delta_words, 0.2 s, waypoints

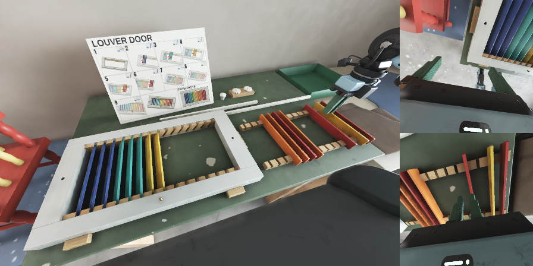R 481 326 381, -7 100 -3, 96 7 28, 16. L -396 229 29, 0 100 0, 96 0 28, 110. Base. Camera 1258, 0 77 63, 100 0 0

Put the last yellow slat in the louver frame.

R right 52 away 13 tipaway 1 tipright 3 B500500500
